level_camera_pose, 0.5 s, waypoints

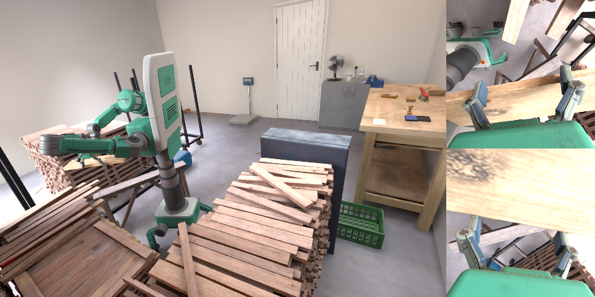R -980 663 1456, 1 99 -14, -100 0 -6, 116. L -970 664 1315, 0 99 14, -100 1 -6, 116. Base. Camera 1568, -5 43 90, 99 11 0
R255666614501599486400500494116 L257666579500599514400501494116 B500500500

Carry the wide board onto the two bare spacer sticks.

R256665611501599484400500493116 L257665581499599517400500494116 B491586669
